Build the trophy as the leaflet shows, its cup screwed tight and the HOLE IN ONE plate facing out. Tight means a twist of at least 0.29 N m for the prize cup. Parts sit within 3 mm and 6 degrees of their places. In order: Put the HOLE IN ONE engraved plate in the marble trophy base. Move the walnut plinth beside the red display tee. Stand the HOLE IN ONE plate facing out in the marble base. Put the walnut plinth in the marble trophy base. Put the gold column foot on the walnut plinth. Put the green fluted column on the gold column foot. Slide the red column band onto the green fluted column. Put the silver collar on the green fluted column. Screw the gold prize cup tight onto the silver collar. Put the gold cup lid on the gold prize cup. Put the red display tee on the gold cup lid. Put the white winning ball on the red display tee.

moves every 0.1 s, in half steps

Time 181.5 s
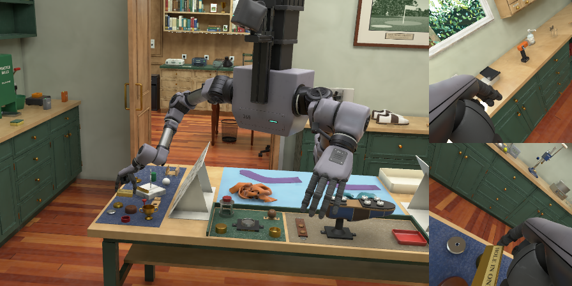C516 R400704743501600504404500530049t515506625i525596627m505545563r488543556l472540551e461605788 L561604491482598505544504590096t515512623i526395624m505394625r484394622l460398603e592603576

R513500542523516493500
R518500562537526489500
R522500574550532483500
R522502576554536479500
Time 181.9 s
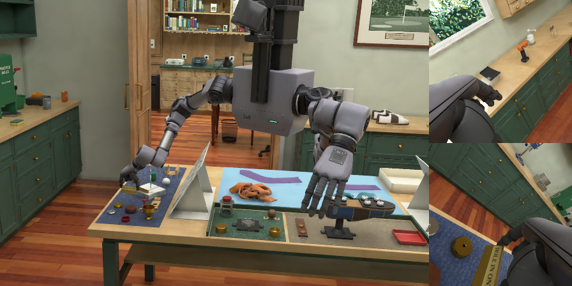C516 R404703756510596527410497544049t515506625i525596627m505545563r488543556l472540551e465613786 L561604491481598505544504590096t515512623i526395624m505394625r484394622l460398603e592603576

R525506577556540474500
R524506579554540470500
R526506583549536468500
R523502573533526476500
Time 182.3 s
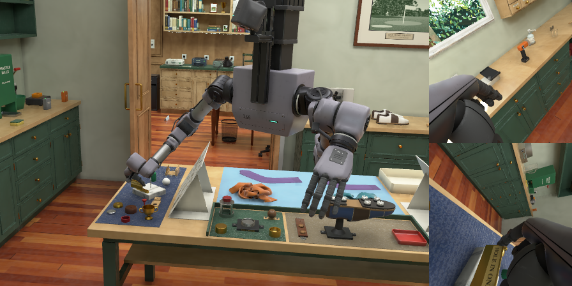C516 R410704773539576552425494566049t515506625i525596627m505545563r488543556l472540551e470632775 L561604491482598504544504590096t515512623i526395624m505394625r484394622l460398603e592603576

R519500560520514486500
R511500537511506495500
hold
hold
